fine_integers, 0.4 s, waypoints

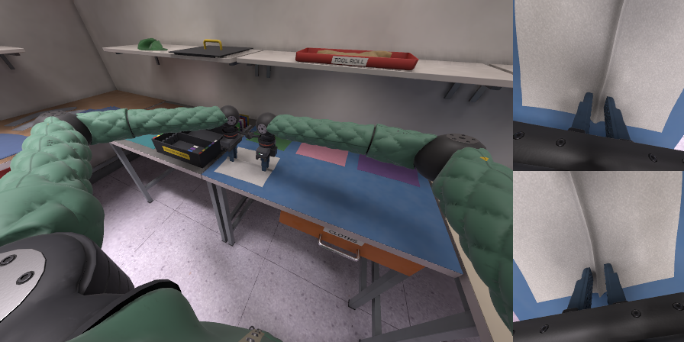R 708 249 773, 0 0 -100, 100 -2 0, 19. L 711 419 773, 0 0 -100, -100 2 0, 19. Base. Camera 138 39 1273, 69 31 -66, 41 -91 0
70783,24903,77307,-22423,-21987,-7,1865,71051,41864,77308,22021,-22392,62,1883,0,0,0

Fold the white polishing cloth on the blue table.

70780,24955,77210,-22410,-21987,-13,1571,71040,41917,77288,22013,-22386,58,1474,-1,1,2
